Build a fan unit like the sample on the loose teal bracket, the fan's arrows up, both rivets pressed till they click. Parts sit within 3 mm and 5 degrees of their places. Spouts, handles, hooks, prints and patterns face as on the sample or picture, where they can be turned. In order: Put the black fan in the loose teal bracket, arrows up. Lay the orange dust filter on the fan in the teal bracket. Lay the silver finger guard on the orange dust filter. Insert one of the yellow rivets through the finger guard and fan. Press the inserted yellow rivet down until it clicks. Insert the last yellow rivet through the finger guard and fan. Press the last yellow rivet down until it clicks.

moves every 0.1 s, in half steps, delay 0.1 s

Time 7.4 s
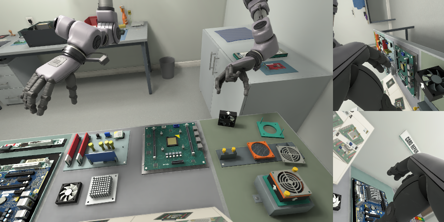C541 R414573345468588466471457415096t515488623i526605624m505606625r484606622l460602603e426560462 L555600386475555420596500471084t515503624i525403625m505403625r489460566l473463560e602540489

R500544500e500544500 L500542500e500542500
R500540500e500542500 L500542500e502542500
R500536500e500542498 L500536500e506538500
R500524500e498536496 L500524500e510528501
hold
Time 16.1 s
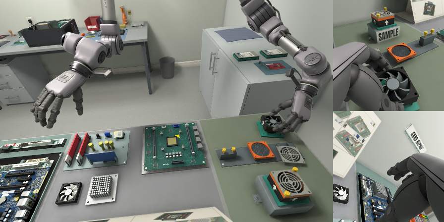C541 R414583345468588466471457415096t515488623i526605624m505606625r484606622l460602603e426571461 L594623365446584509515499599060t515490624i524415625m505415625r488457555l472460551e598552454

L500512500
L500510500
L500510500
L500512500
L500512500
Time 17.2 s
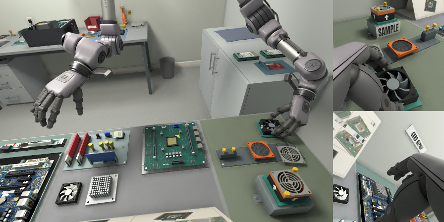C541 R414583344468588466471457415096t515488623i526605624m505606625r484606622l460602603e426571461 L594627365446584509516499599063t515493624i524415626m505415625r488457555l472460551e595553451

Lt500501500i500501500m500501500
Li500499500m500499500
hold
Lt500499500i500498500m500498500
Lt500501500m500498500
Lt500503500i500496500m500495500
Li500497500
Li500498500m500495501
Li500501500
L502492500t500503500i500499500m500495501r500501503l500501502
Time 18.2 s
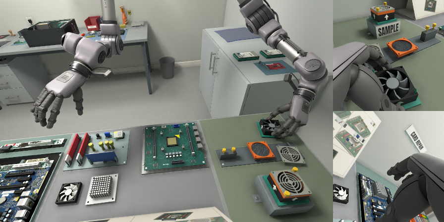C541 R415583345468588466471457415096t515488623i526605624m505606625r484606622l460602603e426571461 L594627365446584509516499599070t515496624i524410626m505410625r488457555l472460551e595553451

L506476500m500495500r500502506l500501504
L508456494500500498500t500502500m500499500r500502508l500501504
L507440486500498494500m500502500r500502506l500501505
L487448475501494484500t500502500i500498500m500501500r500501504l500501504
L460470460499492474500r500500503l500501504
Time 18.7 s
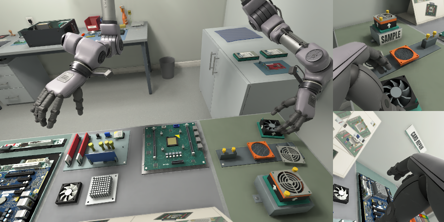C541 R415583345468588466471457415096t515488623i526605624m505606625r484606622l460602603e426571461 L595617363449586509514498599075t515498624i524409626m505407625r489460564l473462556e599551455

L435490448496490466500i500498500r500500502
L429496442496488464500
L429498440496486462500
L429498440496486460500
L431502444496488462500
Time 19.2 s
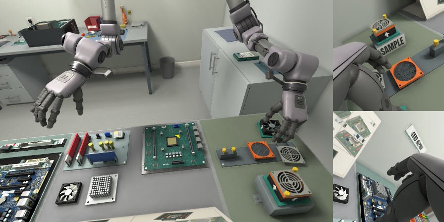C541 R414583344468588466471457415096t515488623i526605624m505606625r484606622l460602603e426571461 L579615348480598502502498600077t515500624i525407626m505407625r489460566l473462559e577564451

L437508448498490466500
L452520461499492474500
L471530478499496484500
L488530493498498492500
hold
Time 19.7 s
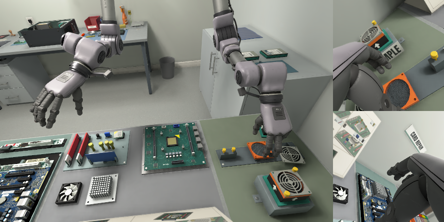C541 R414583345468588466471457415096t515488623i526605624m505606625r484606622l460602603e426571461 L569620339499600500495500600077t515500624i525407626m505407625r489460566l473462559e558567443

hold
hold
L512502501
L524504501t500498500i500501500m500502500
L526514501t500496501
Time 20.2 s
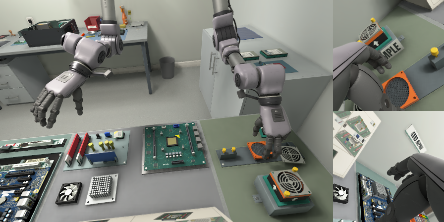C541 R414583345468588466471457415096t515488623i526605624m505606625r484606622l460602603e426571461 L571621339500600500495500600077t515500624i525407626m505407625r489460566l473462559e558567443

L518524501t500491501i500503500m500504500r500500498l500500499
L506530500t500499500i500499500m500501500r500500501l500500501
L500528500i500501500r500500501
Lm500499500r500500501l500500501
L500506502t500502500i500501500
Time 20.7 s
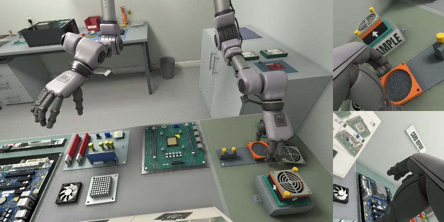C541 R414583345468588466471457415096t515488623i526605624m505606625r484606622l460602603e426571461 L574627339500600500495500600072t515497624i525409626m505409625r489460566l473462560e560566442

hold
L500502500t500497500i500503500m500504500
Lt500493500i499506500m500507500
Lt500490500i499509500m500505500
Lt500496500i500504500m500505500
Lt501500500i500499500m500501500
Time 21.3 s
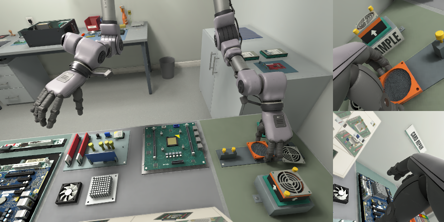C541 R414583345468588466471457415096t515488623i526605624m505606625r484606622l460602603e426571461 L574627339500600500495500600063t515492625i524415626m505414625r489460566l473462560e560566442

Lt501494500i500502500m500503500r500500499l500500499
Lt501488500i500505500m500505499r500500497l500500497
Lt500485499i500507500m500507499
Lr500500497
Lt500485499i499508500m500508499r500500497l500500498
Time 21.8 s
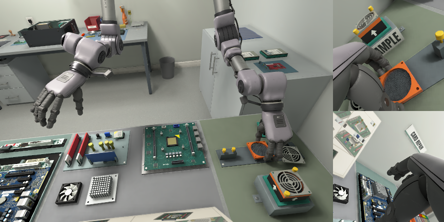C541 R414583345468588466471457415096t515488623i526605624m505606625r484606622l460602603e426571461 L574627339500600500495500600061t515491625i524415626m505415625r489460564l473462557e560566442

Lt501486499l500500498
Lr500500497l500500498
Lr500500497l500500498
L500490500500502500500
L500474500r500499497l500499498
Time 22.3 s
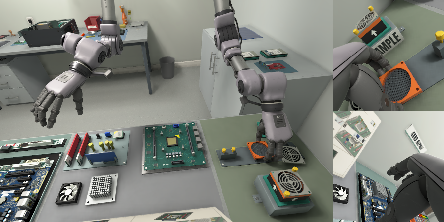C541 R414583345468588466471457415096t515488623i526605624m505606625r484606622l460602603e426571461 L574627339500600500495500600061t515491624i524415626m505415625r489460559l473462554e560566442

L512456509500508500500
L526444528500514500500
L545452553500518500500r500499499l500499498
L562472574502518500500
L569490582502516500500
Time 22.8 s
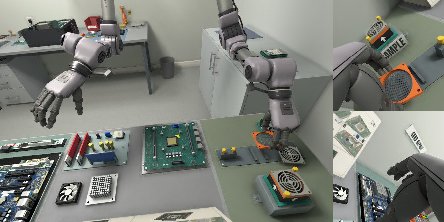C541 R414583344468588466471457415096t515488623i526605624m505606625r484606622l460602603e426571461 L580616347500600500506500600061t515491624i524415626m505415625r488459556l472461552e574566453

L568494578500514500500
L554498565500510502500t501486499i500501500m500510498r500499500l500499500
L539506546502508502500
L523512525
L509514511
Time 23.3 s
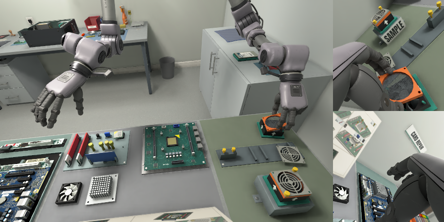C541 R415583345468588466471457415096t515488623i526605624m505606625r484606622l460602603e426571461 L594616363500600500516500599057t515489624i523420626m505414626r488457556l472460551e592560467

L502512504500500500500
L500510500
L500506500
hold
hold
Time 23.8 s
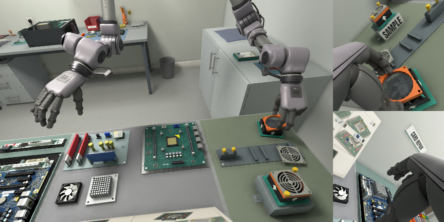C541 R414583344468588466471457415096t515488623i526605624m505606625r484606622l460602603e426571461 L595618364500600500516500599058t515489624i524420626m505414626r488457556l472460551e591560468

L502500500500502508500
L504498502501504518500t499488499m500512498
L508496502502506528500
L508496502502508534500
L508494500500508536500
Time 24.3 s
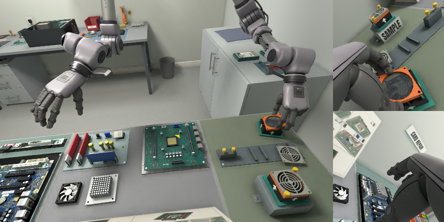C541 R414583345468588466471457415096t515488623i526605624m505606625r484606622l460602603e426571461 L595618364488599501519501598057t515489624i524420626m505414626r488457556l472460551e596557467

L508494500500506534500
L506498500501504524500
L502500500501502514500
L498504500
L500506502
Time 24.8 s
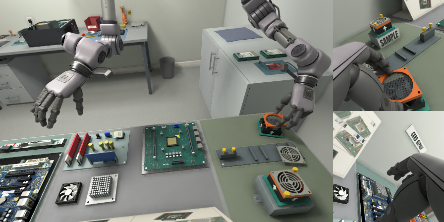C541 R414583345468588466471457415096t515488623i526605624m505606625r484606622l460602603e426571461 L596617365464593503523506597057t514489624i523420626m505414626r488457556l472460551e602551462

hold
hold
hold
L500502500502502502500
L502506502504504508500
L502506502503506512500
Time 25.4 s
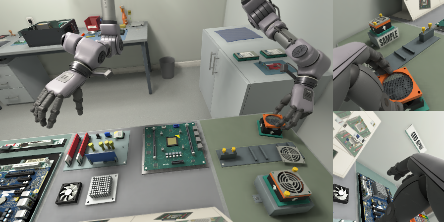C541 R414583345468588466471457415096t515488623i526605624m505606625r484606622l460602603e426571461 L595618365463593504523505597057t514489624i523420626m505414626r488457556l472460551e601551461

L502506502503506512500
L500508500
L500510500
L500512500
L500512500
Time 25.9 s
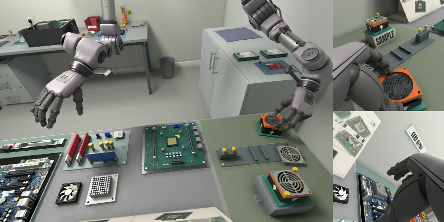C541 R414583345468588466471457415096t515488623i526605624m505606625r484606622l460602603e426571461 L596620365457590507526505596057t514489624i523420626m505414626r488457556l472460551e600551457

L500510500
L500510500
L500510500
hold
L500500500t501487499i501500500
